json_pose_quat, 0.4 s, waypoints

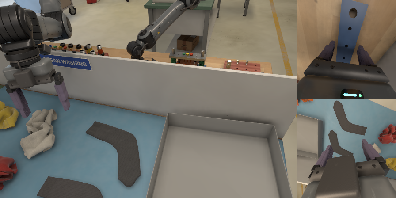R 598 -221 386, 24 0 -97, 0 -100 0, 94. L 99 52 41, 0 0 -100, 91 -43 0, 71. Base. Camera 1017 15 727, -75 6 -66, 16 98 -9
{"right": {"position": [0.598, -0.221, 0.386], "rotation": [0.000, -0.992, 0.000, -0.123], "gripper": 0.094}, "left": {"position": [0.099, 0.052, 0.041], "rotation": [0.000, -0.844, -0.536, -0.001], "gripper": 0.071}, "base": [0.000, 0.000, 0.000]}

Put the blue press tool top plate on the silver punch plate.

{"left": {"position": [0.099, 0.052, 0.019], "rotation": [-0.001, -0.843, -0.537, -0.001]}}
